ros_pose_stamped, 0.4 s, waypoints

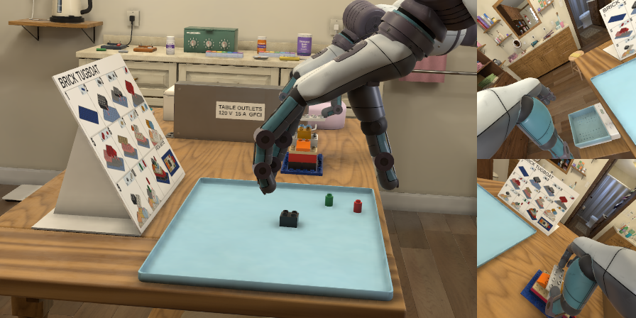R 753 -346 126, 0 2 -100, 95 32 1, 29, tips 24 24 134, 24 92 135, 9 56 79. L 581 541 215, 0 0 -100, -94 -33 0, 119, tips 22 14 152, 30 -130 154, 6 -130 154. Base. Camera 458 1436 438, 24 -94 -23, -97 -26 4
right_pose: {position: {x: 0.7528, y: -0.3460, z: 0.1263}, orientation: {x: -0.585, y: -0.811, z: -0.008, w: 0.006}}
right_gripper: {position: 0.0292}
right_thumb: {thumb_x: 0.0240, thumb_y: 0.0243, thumb_z: 0.1342}
right_index: {index_x: 0.0244, index_y: 0.0920, index_z: 0.1354}
right_middle: {middle_x: 0.0089, middle_y: 0.0558, middle_z: 0.0791}
left_pose: {position: {x: 0.5814, y: 0.5413, z: 0.2152}, orientation: {x: 0.815, y: -0.579, z: 0.000, w: 0.002}}
left_gripper: {position: 0.1190}
left_thumb: {thumb_x: 0.0215, thumb_y: 0.0136, thumb_z: 0.1519}
left_index: {index_x: 0.0299, index_y: -0.1296, index_z: 0.1536}
left_middle: {middle_x: 0.0058, middle_y: -0.1301, middle_z: 0.1545}
base: {forward: 0.0000, left: 0.0000, turn_left: 0.000}

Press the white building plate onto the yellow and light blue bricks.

right_pose: {position: {x: 0.7727, y: -0.4048, z: 0.1123}, orientation: {x: -0.648, y: -0.762, z: -0.007, w: 0.003}}
right_gripper: {position: 0.0138}
right_thumb: {thumb_x: 0.0241, thumb_y: 0.0295, thumb_z: 0.1329}
right_index: {index_x: 0.0250, index_y: 0.0864, index_z: 0.1339}
right_middle: {middle_x: 0.0090, middle_y: 0.0550, middle_z: 0.0797}
left_pose: {position: {x: 0.5818, y: 0.5422, z: 0.2148}, orientation: {x: 0.814, y: -0.581, z: -0.001, w: 0.002}}
base: {forward: 0.0002, left: -0.0002, turn_left: 0.000}
